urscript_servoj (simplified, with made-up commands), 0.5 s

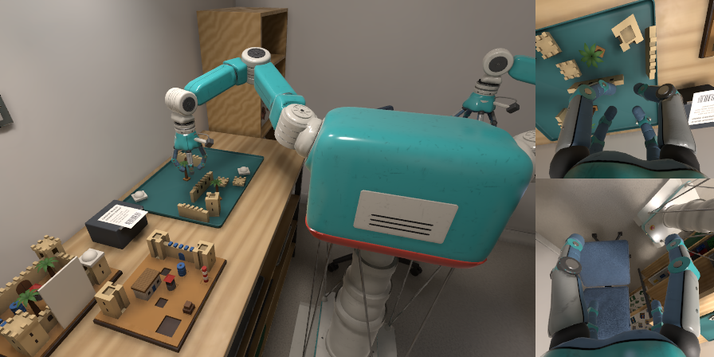R joints 94 75 -59 125 115 -98 -15, 345 -240 260, 0 0 -100, 0 100 0, 126, tips 0 -73 123, 72 0 123, 0 72 123, -72 0 123. L joints 104 53 101 125 76 77 57, 41 603 157, -1 0 -100, -85 -53 1, 38, tips 0 25 123, 25 0 123, 0 -26 123, -25 0 123. Torso joints 372. Base. Camera -661 158 632, 81 22 -54, 27 -96 1
right: servoj([1.6465, 1.3034, -1.0361, 2.1868, 2.0113, -1.7182, -0.2639])
right: rq_move(0)
right: set_thumb([0.000, -0.073, 0.123])
right: set_index([0.072, 0.000, 0.123])
right: set_middle([0.000, 0.072, 0.123])
right: set_ring([-0.072, 0.000, 0.123])
left: servoj([1.8096, 0.9327, 1.7693, 2.1773, 1.3293, 1.3362, 0.9929])
left: rq_move(179)
left: set_thumb([0.000, 0.025, 0.123])
left: set_index([0.025, 0.000, 0.123])
left: set_middle([0.000, -0.026, 0.123])
left: set_ring([-0.025, 0.000, 0.123])
set_torso([0.372])
set_base([0.000, 0.000, 0.0000])

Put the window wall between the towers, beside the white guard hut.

left: servoj([1.7480, 0.7000, 1.9790, 2.0737, 1.4534, 1.3137, 1.4995])
left: rq_move(180)
left: set_middle([0.000, -0.025, 0.123])
left: set_ring([-0.025, 0.000, 0.124])
set_base([0.000, 0.000, 0.0002])
